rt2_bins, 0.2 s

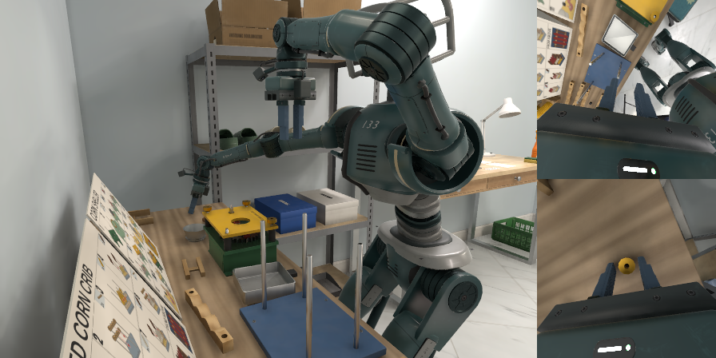R 600 -576 18, 34 -1 -94, -2 -100 0, 40. L 330 100 384, 1 0 -100, -86 -50 -1, 30. Base. Camera 508 849 455, -16 -96 -22, -99 17 -2

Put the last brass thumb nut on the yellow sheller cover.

0 128 128 128 128 129 128 252 128 128 128 128 128 128 186 128 128 128
